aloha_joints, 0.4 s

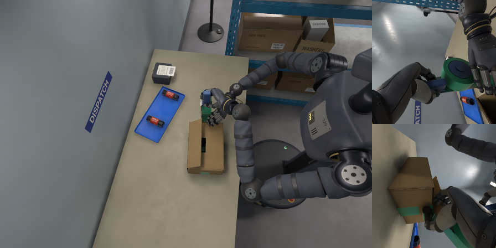R joints 15 47 -41 103 132 -18 -141, 537 -119 103, 81 34 -47, -13 90 42, 57, tips 14 10 125, 20 82 126, 4 81 125, -13 82 122, -28 85 109. L joints 59 9 -62 105 25 -62 -19, 562 -130 280, 76 -6 -65, -6 99 -16, 16, tips 14 -30 124, 20 -61 125, 5 -62 125, -12 -57 121, -29 -58 109. Torso joints 693. Base. Camera 554 393 1164, 10 -41 -91, -99 -9 -7
[1.022, 0.165, -1.079, 1.831, 0.441, -1.086, -0.331, 0.17, 0.014, -0.030, 0.124, 0.020, -0.061, 0.125, 0.005, -0.062, 0.125, -0.012, -0.057, 0.121, -0.029, -0.058, 0.109, 0.269, 0.816, -0.718, 1.791, 2.309, -0.310, -2.456, 0.59, 0.014, 0.010, 0.125, 0.020, 0.082, 0.126, 0.004, 0.081, 0.125, -0.013, 0.082, 0.122, -0.028, 0.085, 0.109, 0.693, 0.000, 0.000, 0.000]

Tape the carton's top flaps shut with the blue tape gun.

[1.013, 0.175, -1.077, 1.834, 0.439, -1.073, -0.333, 0.01, 0.019, -0.064, 0.109, 0.020, -0.041, 0.116, 0.004, -0.051, 0.121, -0.012, -0.054, 0.120, -0.029, -0.058, 0.109, 0.245, 0.796, -0.688, 1.779, 2.322, -0.333, -2.473, 0.54, 0.015, 0.012, 0.125, 0.022, 0.078, 0.125, 0.004, 0.081, 0.125, -0.013, 0.082, 0.122, -0.027, 0.084, 0.109, 0.694, 0.000, 0.000, 0.000]
